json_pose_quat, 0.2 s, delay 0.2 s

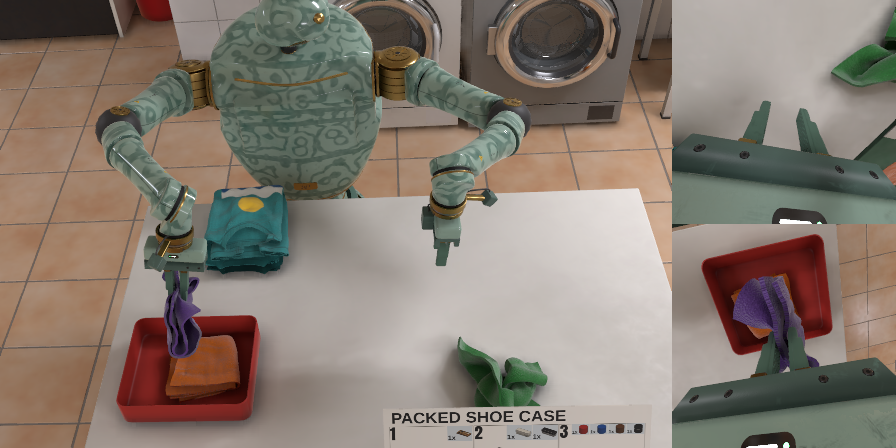R 681 -208 203, 21 -13 -97, -1 -99 13, 12. L 571 305 174, 0 -9 -100, 100 2 0, 37. Base. Camera 1762 208 1455, -71 -6 -71, -1 100 -8
{"right": {"position": [0.681, -0.208, 0.203], "rotation": [0.066, 0.992, 0.000, 0.107], "gripper": 0.012}, "left": {"position": [0.571, 0.305, 0.174], "rotation": [0.034, 0.700, 0.713, -0.033], "gripper": 0.037}, "base": [0.000, 0.000, 0.000]}

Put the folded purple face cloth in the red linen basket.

{"right": {"position": [0.705, -0.233, 0.166], "rotation": [0.065, 0.994, -0.005, 0.088], "gripper": 0.007}}
